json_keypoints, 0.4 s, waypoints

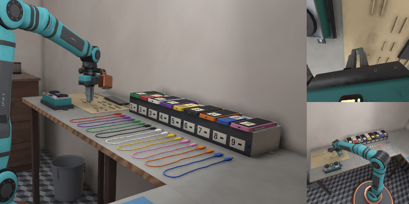R 438 474 46, 0 0 -100, 77 64 0, 11. Camera 289 -1100 360, 29 94 -20, 96 -29 5
{"arm": {"points": [438.1, 473.9, 166.3, 426.7, 464.0, 46.2, 450.2, 483.6, 46.3]}}

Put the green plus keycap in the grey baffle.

{"arm": {"points": [362.7, 488.5, 213.8, 354.6, 482.8, 93.8, 371.6, 493.4, 93.8]}}
